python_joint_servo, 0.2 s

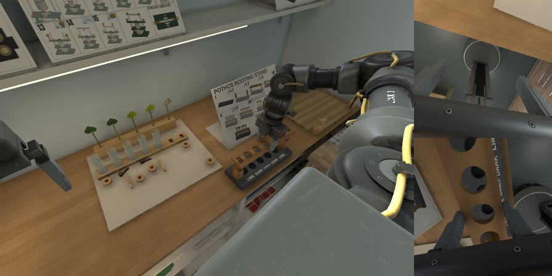R joints 87 81 -108 99 -69 -4 22, 374 -586 1021, 0 -1 -100, -100 8 0, 59. L joints 145 12 -113 121 -51 41 -157, 380 75 1348, 0 0 -100, 0 -100 0, 110. Torso joints 920. Base. Head -40 46. Camera 113 -52 1617, 53 -45 -72, -64 -77 0
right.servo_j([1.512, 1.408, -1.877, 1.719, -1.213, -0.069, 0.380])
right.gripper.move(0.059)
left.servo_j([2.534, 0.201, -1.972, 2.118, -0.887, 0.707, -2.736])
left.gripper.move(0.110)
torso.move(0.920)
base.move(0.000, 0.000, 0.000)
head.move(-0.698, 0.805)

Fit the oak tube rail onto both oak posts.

right.servo_j([1.513, 1.407, -1.877, 1.719, -1.215, -0.069, 0.381])
right.gripper.move(0.045)
left.servo_j([2.534, 0.200, -1.972, 2.117, -0.887, 0.707, -2.737])
